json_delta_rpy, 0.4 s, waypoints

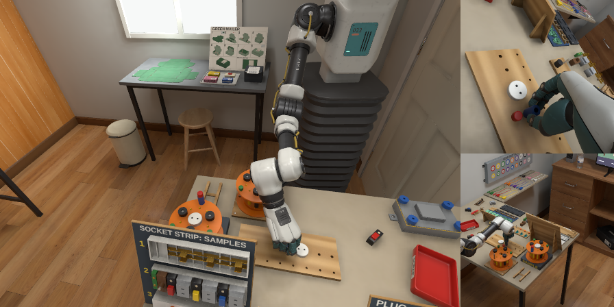R 626 -283 45, 0 0 -100, 88 47 0, 11, tips 15 34 125, 24 59 125, 7 61 125, -9 40 63, -21 39 57. Base. Camera 978 -398 685, -76 -6 -65, -5 100 -4

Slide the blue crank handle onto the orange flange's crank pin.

{"arm": {"position": {"x": -0.4, "y": -0.6, "z": 13.9}, "rotation": {"roll": 0.0, "pitch": 0.1, "yaw": 0.3}, "grip": 0.00, "thumb": {"thumb_x": 0.8, "thumb_y": 8.3, "thumb_z": -2.6}, "index": {"index_x": -0.7, "index_y": -3.4, "index_z": -1.1}, "middle": {"middle_x": -0.2, "middle_y": -4.5, "middle_z": -1.6}, "ring": {"ring_x": 0.0, "ring_y": 0.0, "ring_z": -4.7}, "little": {"little_x": 0.2, "little_y": 0.4, "little_z": -3.2}}, "base": {"forward": 0.0, "left": 0.1, "turn_left": 0.0}}
